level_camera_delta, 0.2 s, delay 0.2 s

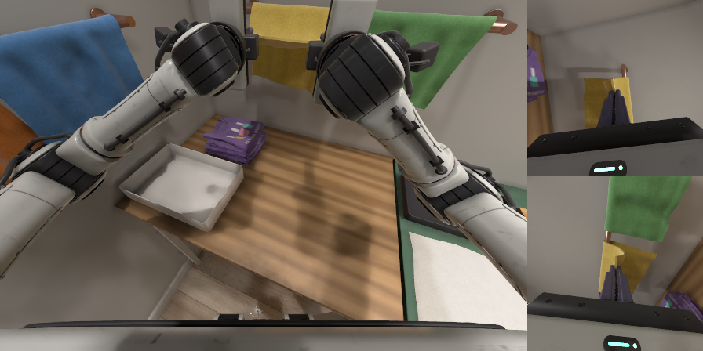R 128 101 443, 13 10 99, -1 100 -10, 3. L -36 103 501, 13 10 99, 2 -100 10, 3. Base. Head 0 50. Camera 1280, 0 77 64, 100 0 0

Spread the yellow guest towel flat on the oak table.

R497478471486498501499 L495477466485498502499 B500500500
